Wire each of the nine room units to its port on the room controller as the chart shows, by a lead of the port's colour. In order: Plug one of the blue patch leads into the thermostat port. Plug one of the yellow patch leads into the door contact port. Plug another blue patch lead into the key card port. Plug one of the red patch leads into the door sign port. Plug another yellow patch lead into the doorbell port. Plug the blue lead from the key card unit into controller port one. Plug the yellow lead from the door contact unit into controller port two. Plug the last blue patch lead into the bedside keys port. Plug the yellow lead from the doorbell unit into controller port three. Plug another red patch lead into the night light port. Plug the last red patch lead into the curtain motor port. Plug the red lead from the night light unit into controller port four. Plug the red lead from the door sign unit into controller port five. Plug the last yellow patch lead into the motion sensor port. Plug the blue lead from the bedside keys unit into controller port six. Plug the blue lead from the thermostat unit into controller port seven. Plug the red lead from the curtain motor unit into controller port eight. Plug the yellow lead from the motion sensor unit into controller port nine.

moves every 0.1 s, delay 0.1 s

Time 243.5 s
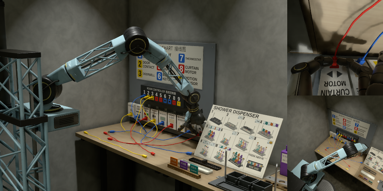C511 R583656777524591533430493571008t500482656i530627655m500514659r470627654e492519706

R503500504
R501499503
R501499502
R501499501
hold
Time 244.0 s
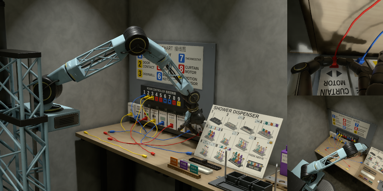C511 R583656777525591533430493571008t500482656i530627655m500514660r470626655e492518706

hold
Rt500504498m500494497r500500501
Rt500500499m500499500
Rt500499500m500501500
Rt500499500r500499501
R501500502t500499500r500498501
Rt500499500m500501500
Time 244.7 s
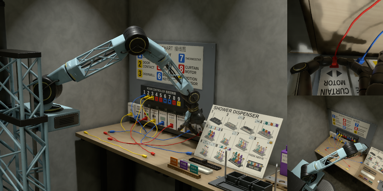C511 R583656777525591533430493571012t500480657i530627655m500515660r470626655e492518706

Rt500495500m500505500r500498502
Rt500493501i500499501m500508500r500496503
Rm500506500r500497502
Rt500498501i500499501m500503500r500499500
Rt500501501i500499501
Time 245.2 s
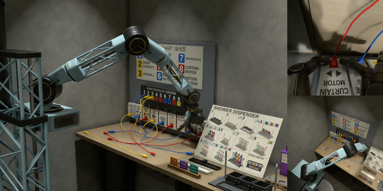C511 R583656777524591533430493571025t500474657i530626656m500522660r470626656e492518706

Rr500500501
Rr500501500
Rr500498502
Rr500497503
Rr500496503
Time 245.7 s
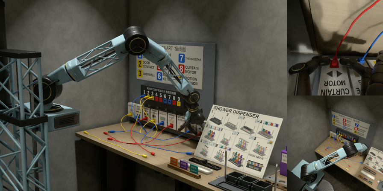C511 R583656777525591533430493571024t500475658i530625657m500522660r470626656e492518706

Rr500496503
Rr500496503
Rr500495504
Rr500495504
Rr500495504
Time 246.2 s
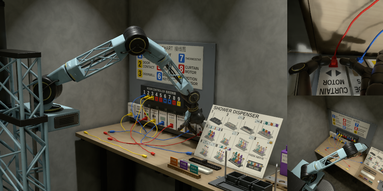C511 R583656777524591534429493570024t500475658i530625657m500522660r470623659e492518706

R500498498r500495503
R495493493r500501497
R484488490r500504495
R468485489499501501500r500507492e482470498
R453487493500498501500r500506494
